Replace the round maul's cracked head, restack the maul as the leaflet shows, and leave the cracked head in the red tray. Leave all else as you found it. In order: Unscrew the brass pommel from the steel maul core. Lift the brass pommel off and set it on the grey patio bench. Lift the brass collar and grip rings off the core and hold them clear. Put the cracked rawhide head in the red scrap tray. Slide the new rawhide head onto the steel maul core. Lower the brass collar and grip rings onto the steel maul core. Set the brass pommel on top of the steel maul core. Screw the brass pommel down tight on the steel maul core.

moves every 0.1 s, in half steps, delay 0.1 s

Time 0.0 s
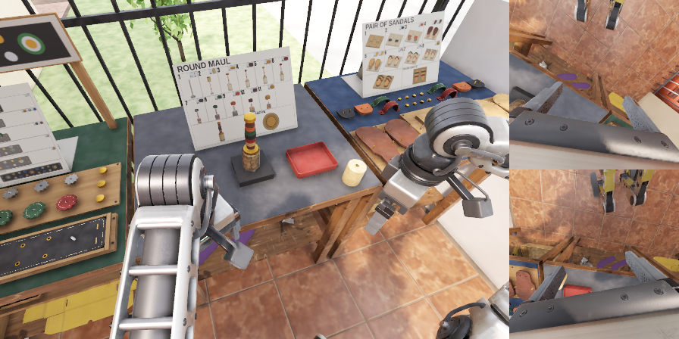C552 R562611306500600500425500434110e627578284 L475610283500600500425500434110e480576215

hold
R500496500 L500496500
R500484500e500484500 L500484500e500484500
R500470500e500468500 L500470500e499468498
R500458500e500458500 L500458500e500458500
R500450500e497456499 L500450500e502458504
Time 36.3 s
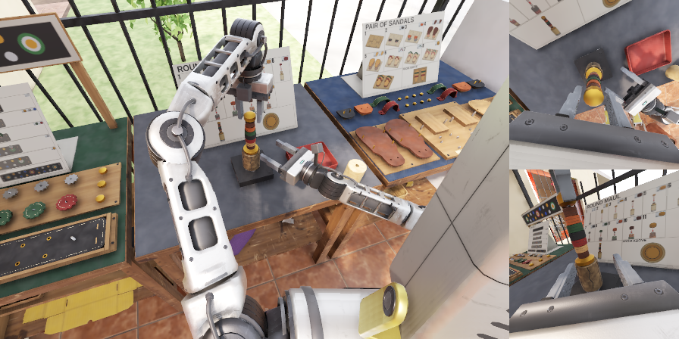C552 R506639377423500564564500577068e614647314 L492612381500600500592500460044e464572316

L500502500500608500500
L500500500500608500500
L500500500500608500500
L500500500501608502500
L500500500500606500500
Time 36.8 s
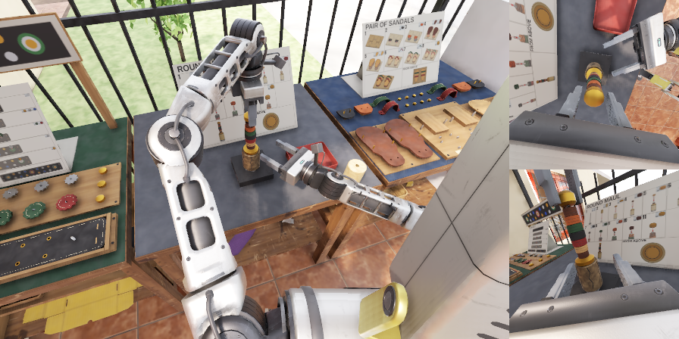C552 R506639377423500564564500577068e614647314 L492612381500600500515500401044e464575317

L500500500500606500500e501500502
L500500500500608500500
L500500500500602500500
L500498500500568500500
L500498500500532500460
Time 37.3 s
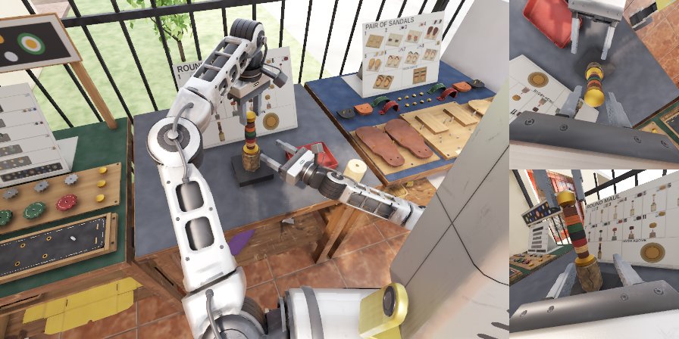C552 R506639377423500564564500577068e614647314 L492612381500600500429500430044e463576317

L500498500500506500460
L500498500500492500467
L500496500500482500500
L500492500500472500500
L500492500500442500500
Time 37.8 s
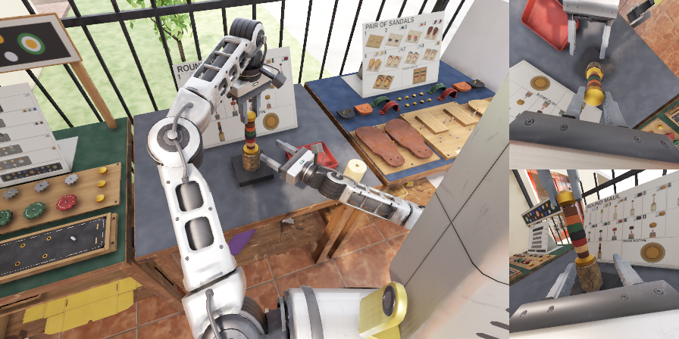C552 R506639378423500564564500577068e614647314 L492612381500600500430500429033e463576317

L500492500500412500500
L502492499500398500500
L502492499500396500500
L501492497500396500500e504486495
L501492497500396500500e504486495
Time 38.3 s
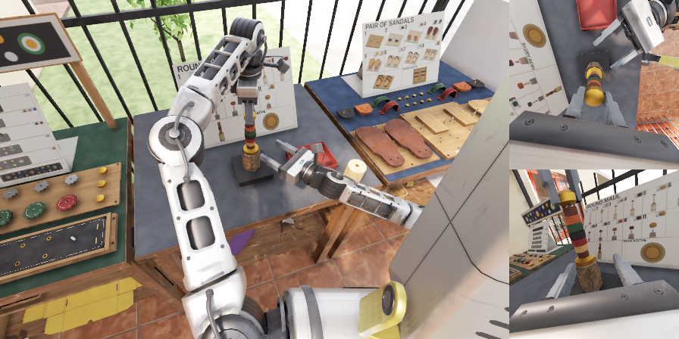C552 R506639378423500564564500577068e614647314 L492612381500600500506500400033e464575317

L501492497500396500500e504488495
R500500500 L502494499500396500500
R490500503 L502494499500396500500
R478502505501500502497 L501494497500396500500
R464502508 L501494497502396499500
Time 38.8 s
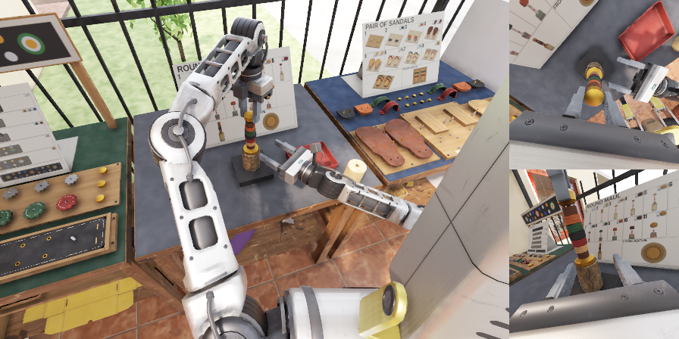C552 R505639378423500564564500577068e613647314 L492612381499600500580500440033e465573316

R457504512 L501494497502396499500
R455502513 L500494500499396498500
R457504512500502500497 L500494500499396498500
R463502511 L502494499502396499500e506484494
R472504506 L502494499502396499500
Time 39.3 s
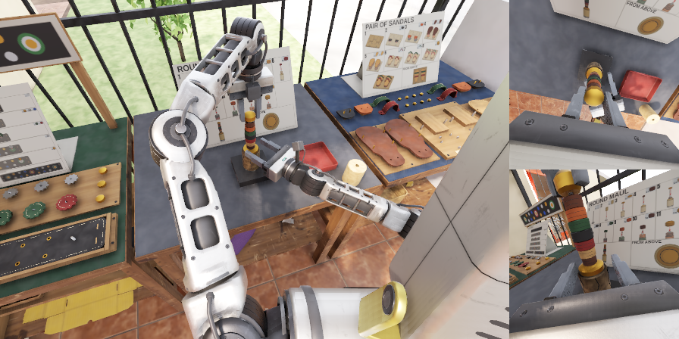C552 R493640382424500565565500576062e601647315 L492612381500600500591501541033e465571316

R486500503 L502494499500396500500
R496500500499500498460 L502494499500396500500
R500498500500500500460 L502494499502396499500
R502500499500500500490 L502494499502396499500
R502500499500500500490 L499500498500396500500
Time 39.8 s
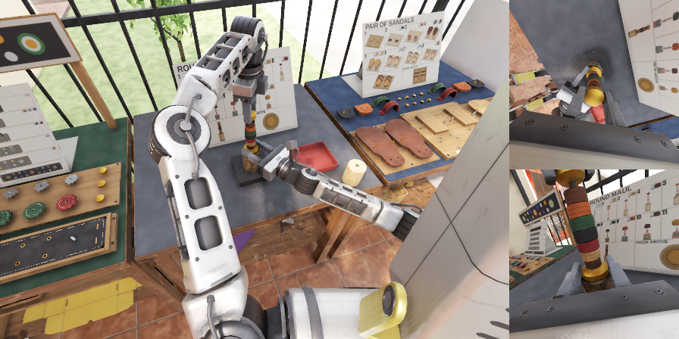C552 R490640383424500565565500576045e596647315 L492611381500600501517499598033e467568314

R500500500500500500490 L500502500498402501500
L500500500500438500500
hold
hold
hold
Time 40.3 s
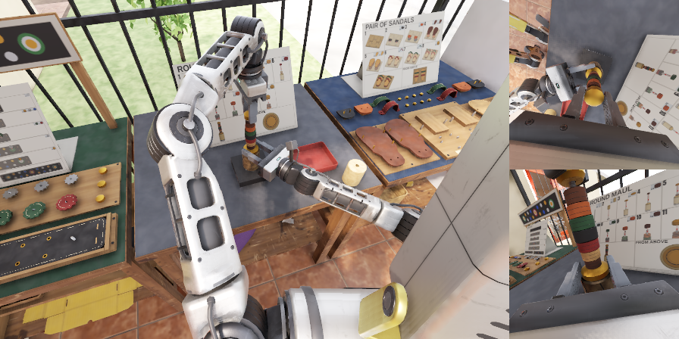C552 R490640382424500565565500576046e596647315 L492611381500600500462499592033e467567314

L500486500
L497474499
L485474493500510500500
L465482485500522500500
L434492475500538500500e451490472
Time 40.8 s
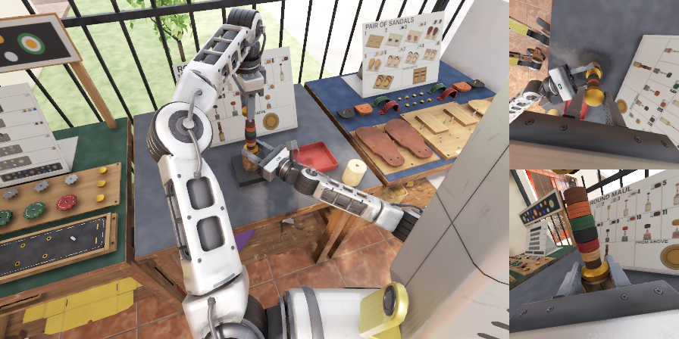C552 R490640382424500565565500576046e596647315 L489607380500600500467499594033e467566313

L410502465498552501500
L391508459498562501500
L383516457500570500500
L387536457500574500500
R500498500 L401558461500576500500
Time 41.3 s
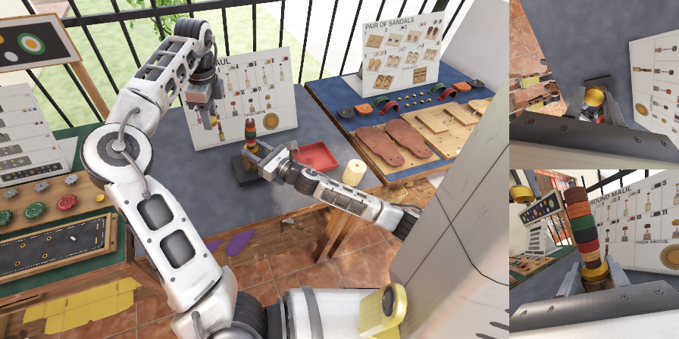C552 R490640382424500565565500576046e596647315 L463609370500600501521499598033e448567303

R501490502 L425586470498572501500
R501480502 L446608480498566501500
R500464500 L460622485500560500500
R500450500 L466624487500556500500
R500438500e507460521 L468622488500554500500
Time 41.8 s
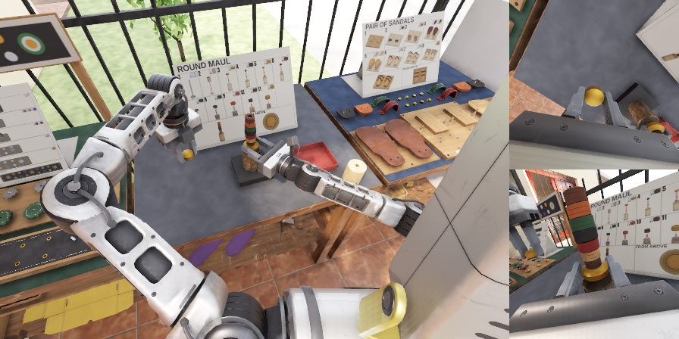C552 R490635383424500565565500576046e597644317 L446636364500600500574500567033e431581294

R500434500e506458519 L472614490500550500500
R500434500 L477594492502540499500
R502434499 L485570493502528499500
R502434499 L493548495501516502500
R500434500 L497534499501508502500e496524502
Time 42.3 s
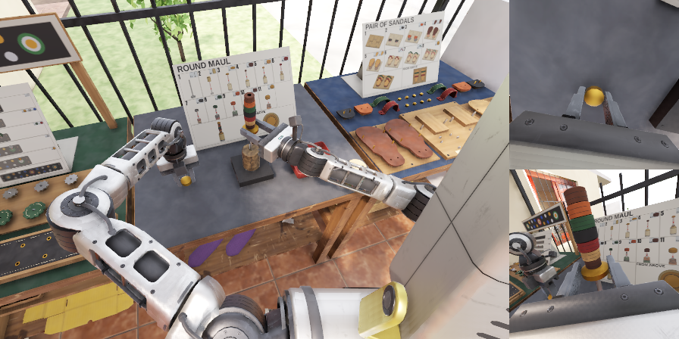C552 R490618383424500565565500576046e599632323 L439662361500600500593500536033e427592292

R500438500 L500528500
R500446500 L499524498500500500519
R500460500 L500512500
R502474499
R500488500
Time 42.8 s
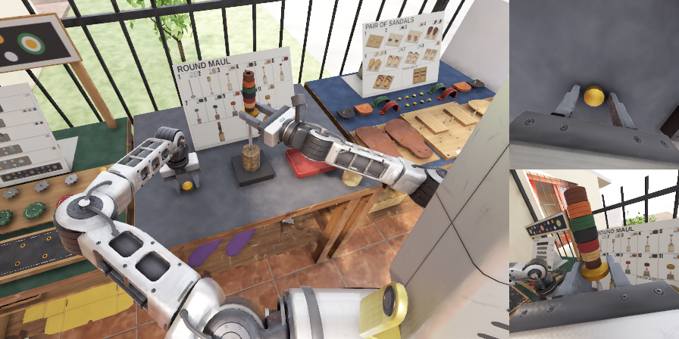C552 R490604383424500565565500576046e599620327 L439668361500600500594500534052e426596292

R500496500
R500498500
hold
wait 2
R509498500 L500486500
R522498499500502500500 L500468500
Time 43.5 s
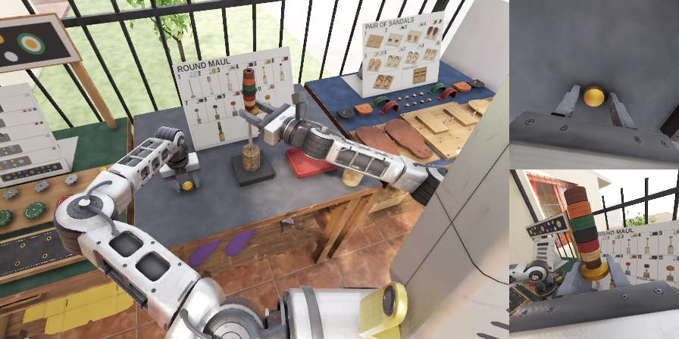C552 R490603383424500565565500576046e599619327 L439668361500600500594500534052e426596292

R541498496500506500500 L504440500502502499500
R558496493500508500500 L510422501506504499505
R579494494501508502500e563518491 L524426503518512499500
R594494492501510502500 L541444505530520500507
R603496492500512500500 L562462509543530499500
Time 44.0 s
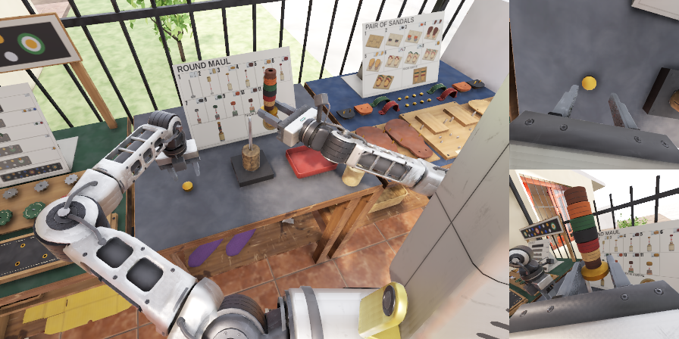C552 R505602381428500569569500572046e610621326 L443652362500600510596497527064e424592288

R604494491500514500500 L578472510552538499508
R607494492500514500500 L587472509558542498500
R607494492500514500500 L592470509563542498507
R607494492500512500500 L593470508563542498500
R605494493500512500500 L591472507558542498505
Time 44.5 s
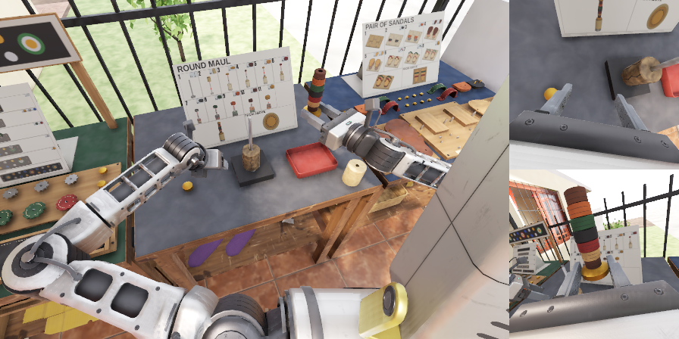C552 R534601378437500578578500563046e633622319 L465643364513582556599492488079e418597275

R607494492500514500500 L579476507549536498500
R607494492500514500500 L564484508538526498500
R605494493500514500500 L553498517522516499500
R599494494500512500500 L544510526511508499500e514486542
R586496494500510500500 L533512527
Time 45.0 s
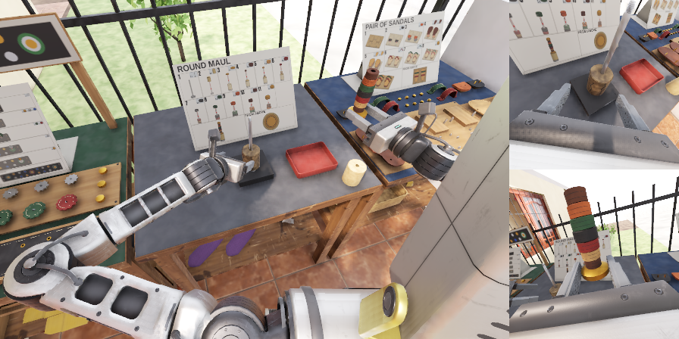C552 R563600376447500585585500553046e654619303 L484639368531558575592500462084e417600272

R568496495500508500500 L520508521
R545496494500506500500 L510506510500500500500
R529498498500504500500 L506504506
R513498500
hold
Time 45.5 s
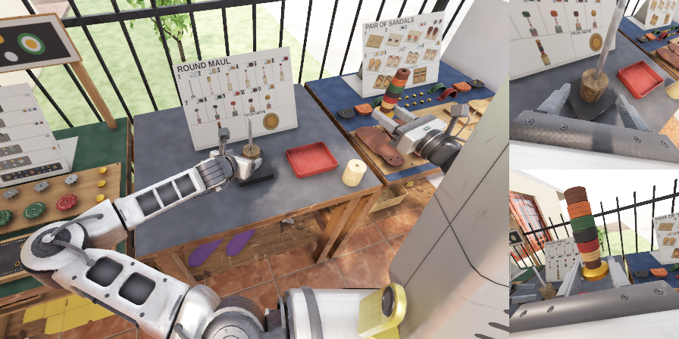C552 R577599375452500588588500548046e664616292 L488641372531557576592500462084e420598280

hold
R500500500
hold
L500504504
L504510511
L510518522500500500495
L514524534
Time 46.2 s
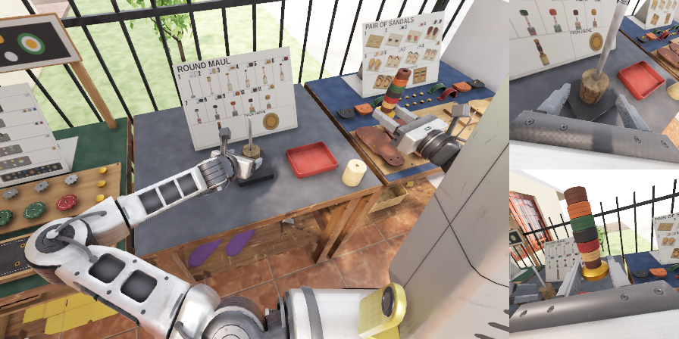C552 R577599375452500588588500548046e664616291 L489643373531557576592500462084e420598281

L515530540500500500496
L515532540
L515526535
L512520526
L506512515
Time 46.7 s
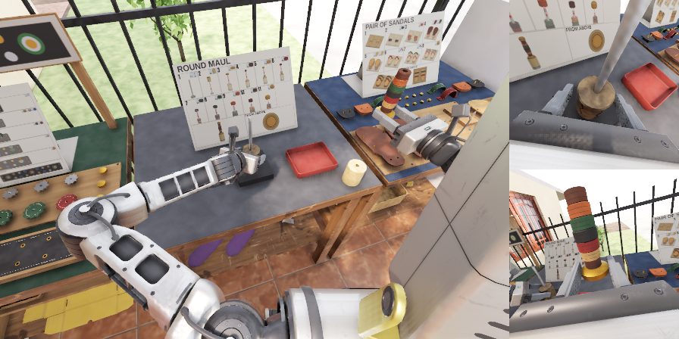C552 R577599375452500588588500548046e664616291 L493650383532558575592500461075e425599292

L501504506
hold
hold
L500500500500500500460
L500500500500500500460
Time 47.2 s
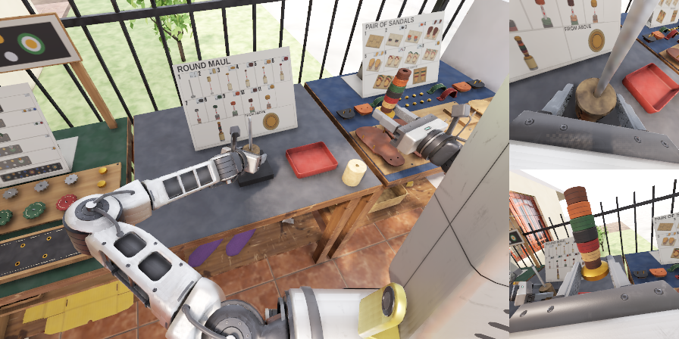C552 R577599375452500588588500548046e664616291 L493651385531557576592500462072e427600294

L500500500500500500460
L500500500500500500490
L500500500500500500490
L500500500500500500490
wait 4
L500488500
L500470500
L500442500e497466490
L499420498e498460488
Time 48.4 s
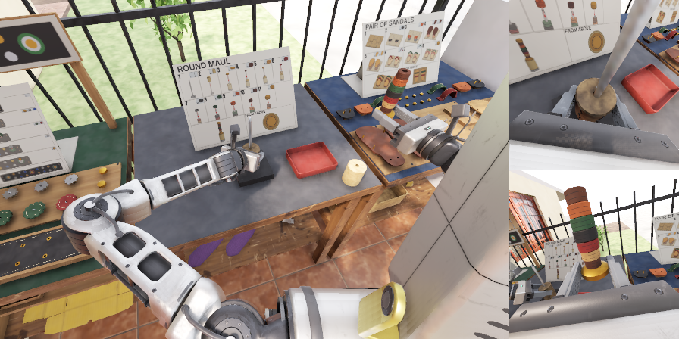C552 R577599375452500588588500548046e664616291 L493649385531558575592500462058e427599294

L500408500e500458488
L500404500e500464487
L502402499e503464489
L500402500e504466491
L500402500e505466493
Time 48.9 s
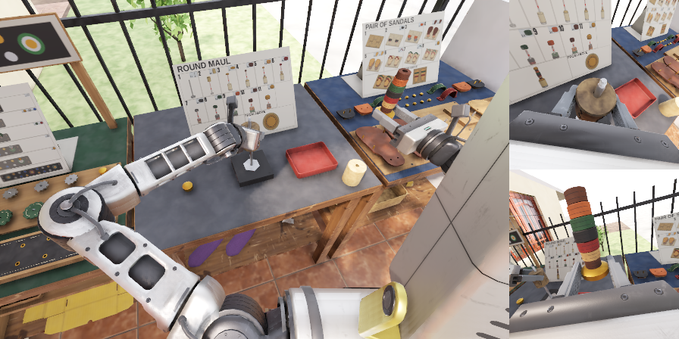C552 R577599375452500588588500548045e664616291 L493625385531558575592500461058e427588290

L500402500e509466495
L500406500
L503412501
L514432501
L531454503
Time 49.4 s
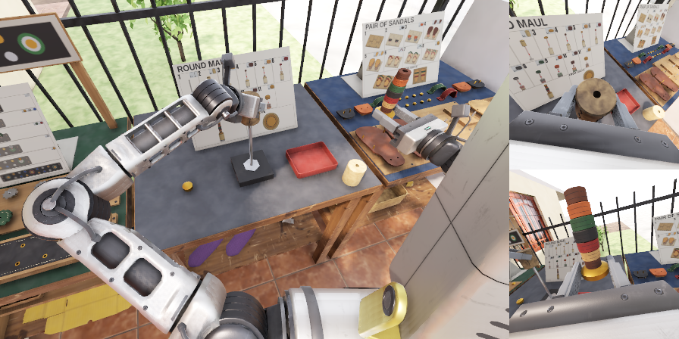C552 R577599375452500588588500548045e664616291 L493600385532558575592500461058e429580290

L558478510
L579498511e543468538
L591524512e551472543
L591542512502498499500
L581560511500496500500
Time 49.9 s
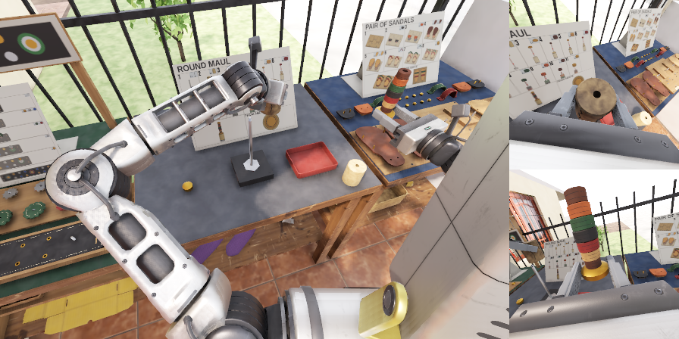C552 R577599375452500588588500548045e664616291 L507595387531558576592500462058e439572298

L569572510500496500500
L562582509500496500500
L559586509500496500500e548520547
L557586508500494500500e550524546
L556584506502494499500e553534546
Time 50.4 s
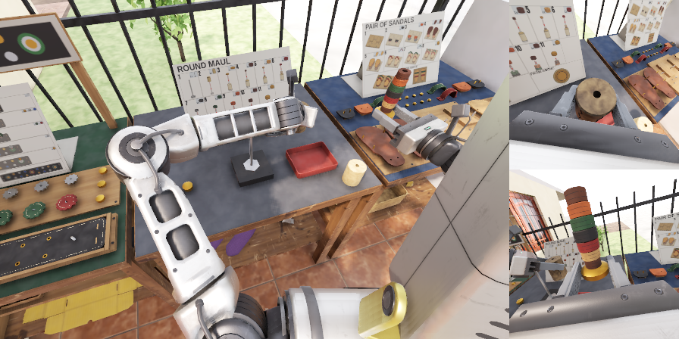C552 R577599375452500588588500548045e664616291 L529616390528558577594500465058e452575311

L556584506502496499500e553540544
L552584508500496500500e554546541
L540576506500496500500e542546532
L524566503e530540522
L512550500
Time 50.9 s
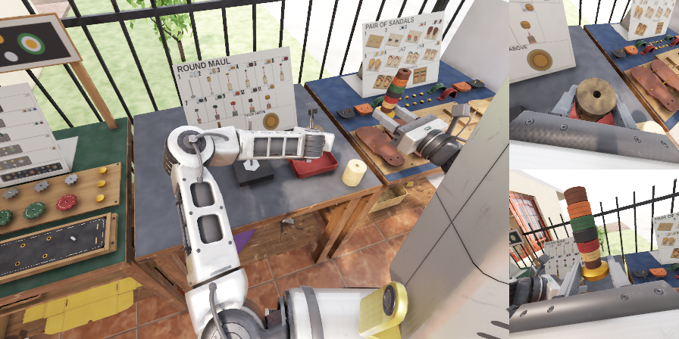C552 R577599375452500588588500548045e664616291 L543639392525557578595500470058e466586322

L504534498
L499516498
hold
hold
L500498500
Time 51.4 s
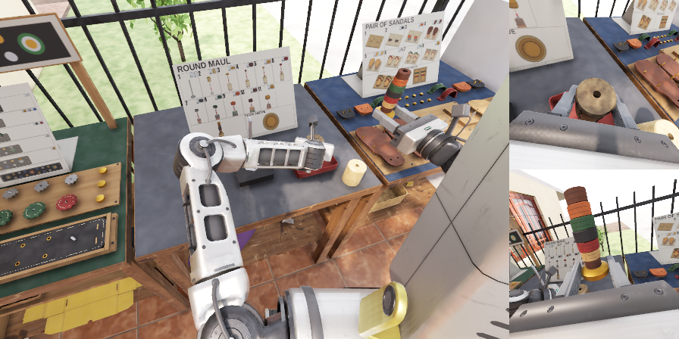C552 R577599375452500588588500548045e664616291 L545647392525557578595500470058e468591324

L500500500
L500512500
L500524500
L500534500
L501536497
L501532497e506514503
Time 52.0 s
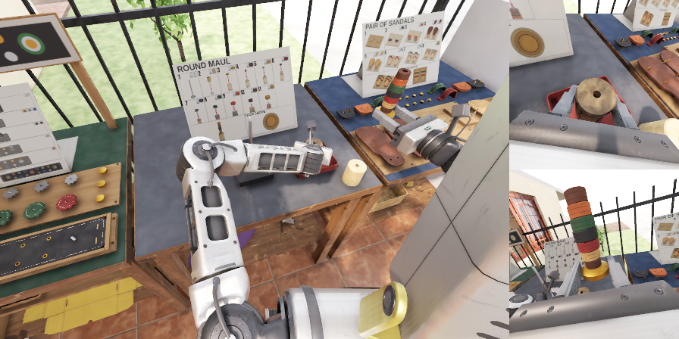C552 R577599375452500588588500548045e664616291 L545653393525557578595500470058e469594325

L500524500500500500520e506512503
L500510500e501508502
Le500500500
hold
hold
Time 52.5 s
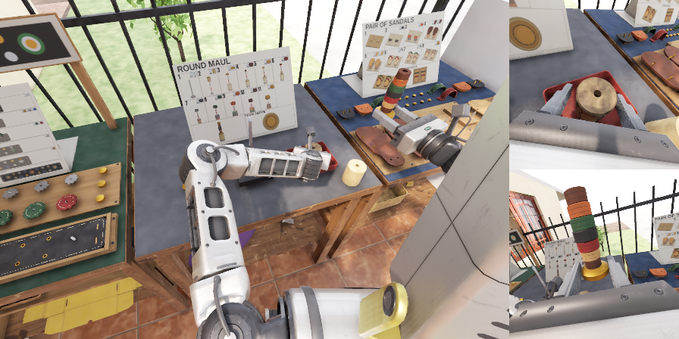C552 R577599375452500588588500548045e664615291 L545657392525557578595500470078e469597325

hold
hold
L497490495
L495474487
L492452477
L492438468
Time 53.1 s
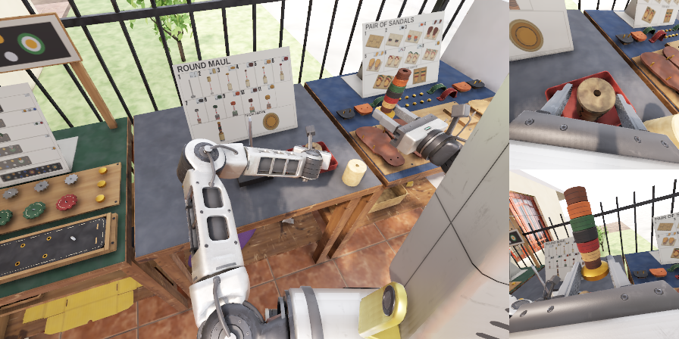C552 R577599375452500588588500548045e664616291 L544656392525557578595500470078e468595325

L497436461e482454485
L508446452500502500505e491458487
L528468439500506500500e503472494
L548492428498510501505e520488503
L560504422498512501500e533496510
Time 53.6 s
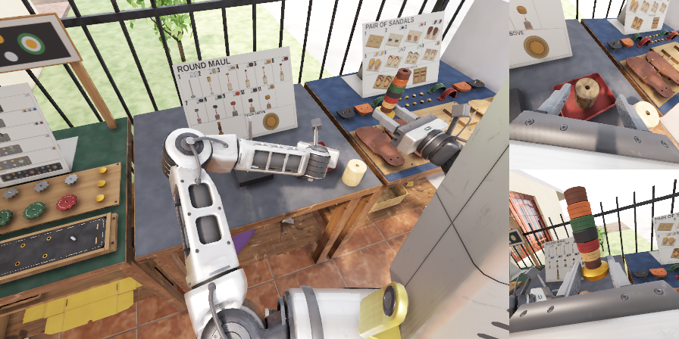C552 R577599375452500588588500548045e664616291 L544641381526557578595500469083e465585321

L564508417500512500504e542500514
L562510418500512500500e546502514
L558510427500510500500e548502513
L551514452500508500500e547506511
L539518476500506500500
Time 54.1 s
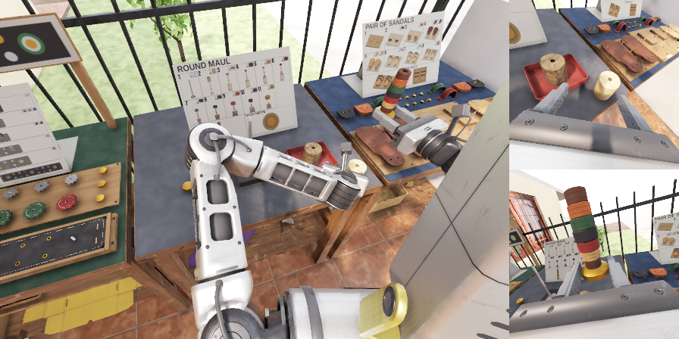C552 R577599375452500588588500548045e664616291 L562643358534557574591500458090e476585324

L524518498
L513514511
L507510512
L506506506
hold
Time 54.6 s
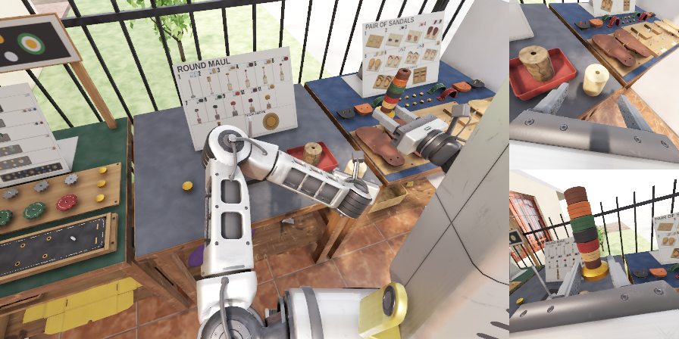C552 R577599375452500588588500548045e664616291 L568647356536557573590500456090e482588326

hold
hold
L502504508
L507510517500500500496
L515520528
L520524537500502500496
